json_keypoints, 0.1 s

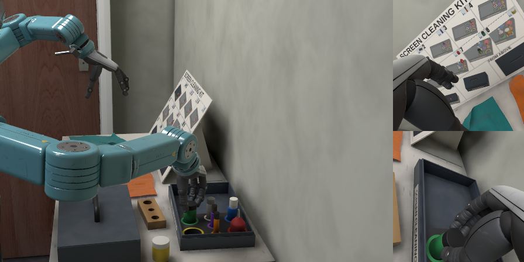R 582 -282 70, -1 3 -100, 78 62 1, 24, tips 15 27 124, 21 66 125, 4 66 125. L 504 200 231, 0 0 -100, -100 0 0, 96, tips 15 12 123, 21 -106 124, 4 -106 125. Base. Camera 113 -1360 665, 39 86 -33, 92 -40 3
{"right": {"points": [584.0, -286.3, 190.0, 565.1, -296.2, 69.9, 599.8, -268.4, 70.3], "thumb": [14.7, 26.9, 123.8], "index": [20.9, 66.2, 125.3], "middle": [3.9, 66.5, 124.8]}, "left": {"points": [504.4, 200.0, 350.9, 446.4, 199.9, 230.9, 562.4, 200.0, 230.9], "thumb": [15.2, 12.0, 123.1], "index": [21.2, -105.7, 124.2], "middle": [4.1, -106.2, 125.3]}, "base": [0.0, 0.0, 0.000]}

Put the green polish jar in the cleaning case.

{"right": {"points": [583.8, -286.2, 185.1, 570.8, -291.6, 65.0, 593.9, -273.0, 65.3], "thumb": [16.1, 40.8, 120.1], "index": [20.4, 56.2, 122.7], "middle": [4.1, 62.4, 122.9]}, "left": {"points": [504.3, 200.0, 350.6, 446.2, 200.0, 230.6, 562.2, 200.0, 230.6]}}
